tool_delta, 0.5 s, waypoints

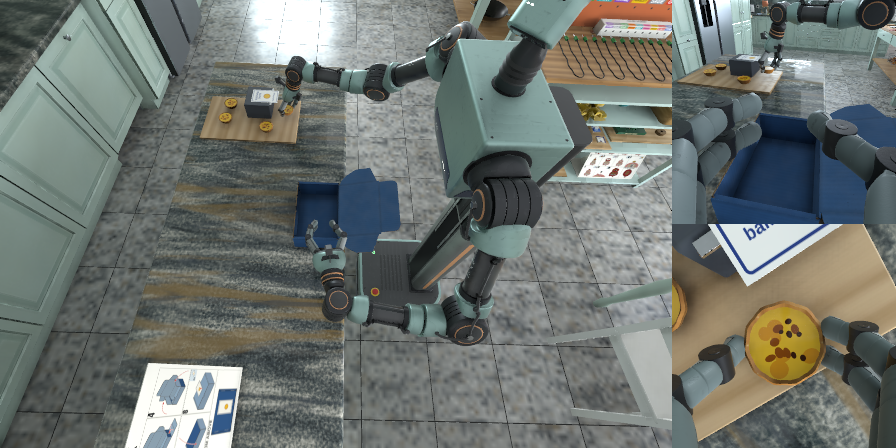R -185 969 1058, -27 95 16, 52 0 86, 50, tips 0 -34 145, 12 33 147, -12 32 146. L -10 781 387, -16 10 98, 99 2 15, 32, tips 0 25 145, 12 -24 146, -12 -24 147. Base. Camera 1910, 3 89 45, 100 -3 0

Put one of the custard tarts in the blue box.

R499467417497500510484t500504499i500496500m500496499 L500500500501500500499t500500500i500500500m500501499 B500500500
